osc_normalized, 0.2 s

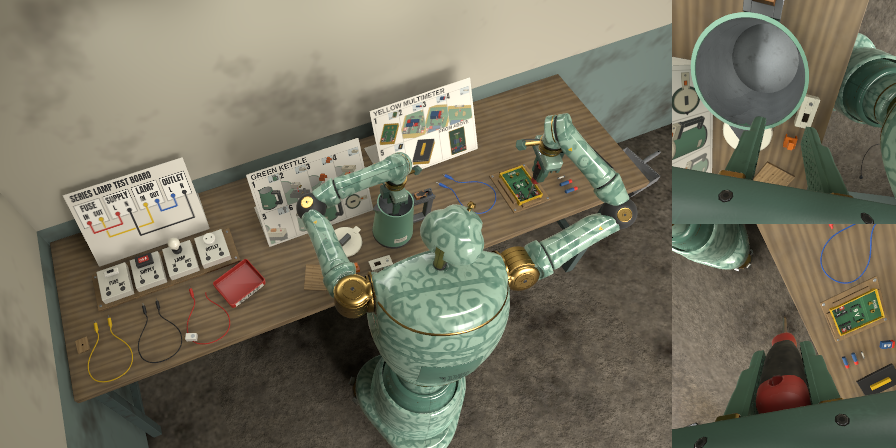R 350 -389 418, 0 0 -100, 100 -2 0, 32. L 421 41 255, -2 1 -100, -99 -17 2, 36. Base. Camera -588 352 1862, 52 -6 -85, -17 -99 -3

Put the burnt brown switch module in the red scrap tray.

[0.000, 0.000, 0.000, 0.000, 0.000, 0.000, 1.00, 0.168, -0.294, 0.001, -0.002, -0.013, 0.015, 0.35, 0.000, 0.000, 0.000]
